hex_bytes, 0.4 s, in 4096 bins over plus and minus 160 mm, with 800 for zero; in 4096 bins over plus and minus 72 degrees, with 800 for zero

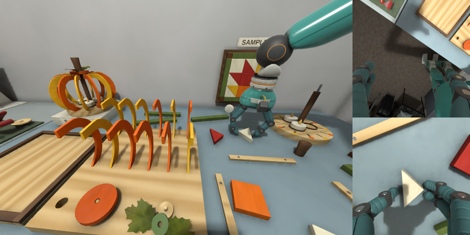R 241 232 333, 0 100 0, -94 0 34, 47, tips 0 -32 146, 12 31 147, -12 31 147. L -417 -83 -76, 0 100 0, 90 0 43, 126, tips 0 75 145, 12 -74 147, -12 -74 147. Base. Head -25 29. Camera 234, 0 48 88, 100 0 0

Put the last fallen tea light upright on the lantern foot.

7FD7FF6C2800800800A17800800800800800800800800800800800800800800800000800800800800800800800800800800800800800800
